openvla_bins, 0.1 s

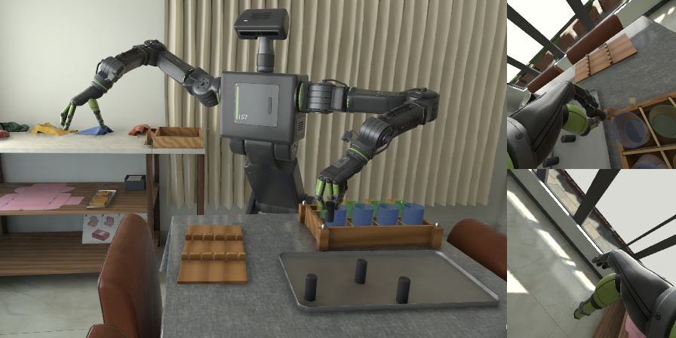R -576 -146 1397, -4 97 24, -87 8 -49, 96, tips 15 -12 123, 21 106 124, 4 106 125, -13 107 122, -28 104 102. L 201 96 1075, -4 97 23, 94 -4 33, 14, tips 15 -31 124, 24 -61 126, 5 -61 125, -10 -42 56, -22 -42 51. Base. Camera 1219, 4 -97 -24

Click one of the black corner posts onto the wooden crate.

128 128 128 128 128 128 255 128 128 128 128 128 128 128 128 128 128 128 128 128 128 128 126 129 130 128 129 128 0 128 128 128 128 128 128 128 128 128 128 128 128 128 128 128 128 128 128
